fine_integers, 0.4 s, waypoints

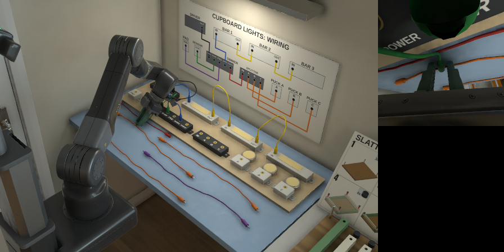R 541 291 16, -54 24 -81, -41 -91 1, 21. Camera -469 -955 1233, 57 54 -61, 69 -72 1
54076,29104,1638,-28097,6001,9215,2073

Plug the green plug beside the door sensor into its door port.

54054,29137,1603,-28067,5958,9133,0
